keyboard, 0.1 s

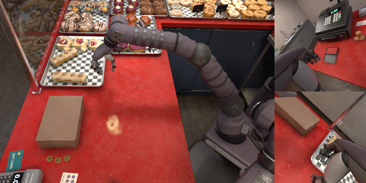R -117 730 786, 18 98 2, -97 18 -16, 43, tips 15 13 140, 21 71 140, 4 71 140, -12 72 136, -27 74 121. L 299 629 180, 0 100 0, 68 0 73, 114, tips 15 24 137, 21 -109 141, 4 -109 140, -13 -110 136, -28 -111 118. Camera 848, 4 75 66, 100 -5 0

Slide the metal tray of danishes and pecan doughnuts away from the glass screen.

R> a4 f10 w4 e1
